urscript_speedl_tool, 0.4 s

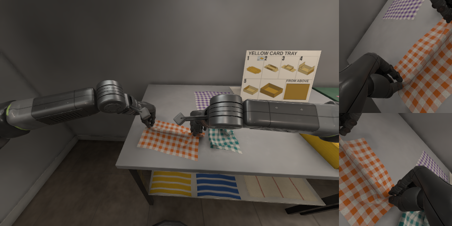R 100 367 297, 1 100 0, -12 0 99, 0, tips 15 41 125, 22 51 126, 3 48 125, -12 47 122, -28 49 109. L -92 366 341, 0 100 0, -55 0 -84, 0, tips 16 -42 125, 22 -54 127, 3 -45 124, -13 -47 122, -28 -49 109. Base. Head 3 32. Camera 1273, -1 66 75, 100 1 0

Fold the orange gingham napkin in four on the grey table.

speedl(in_tool([0.001, 0.000, -0.054, 0.00, 0.00, 0.00]), a=5) # right
rq_move(255) # right
set_thumb([0.000, 0.000, 0.000]) # right
set_index([0.000, 0.000, 0.000]) # right
set_middle([0.000, 0.000, 0.000]) # right
set_ring([0.000, 0.000, 0.000]) # right
set_little([0.000, 0.000, 0.000]) # right
speedl(in_tool([0.001, -0.001, -0.069, 0.00, 0.00, 0.00]), a=5) # left
rq_move(255) # left
set_thumb([0.000, 0.000, 0.000]) # left
set_index([0.000, 0.000, 0.000]) # left
set_middle([0.000, 0.000, 0.000]) # left
set_ring([0.000, 0.000, 0.000]) # left
set_little([0.000, 0.000, 0.000]) # left
set_base([0.000, 0.000, 0.000])
set_head([0.00, 0.00])
